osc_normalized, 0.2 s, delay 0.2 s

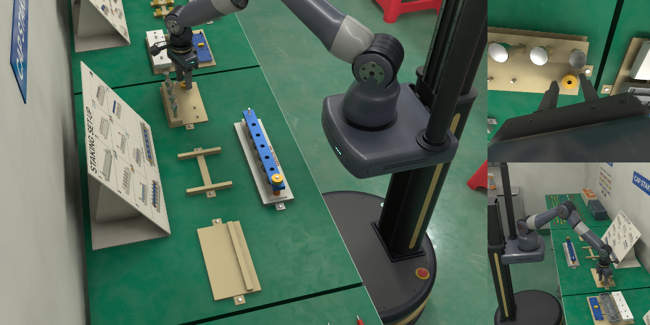R 519 -373 831, 1 -1 -100, 37 -93 1, 42. Base. Camera 698 1082 1925, -18 -68 -71, -97 25 0

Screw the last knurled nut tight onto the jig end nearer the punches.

[0.002, 0.002, -0.007, 0.000, 0.000, 0.000, 0.23, 0.000, 0.000, 0.000]
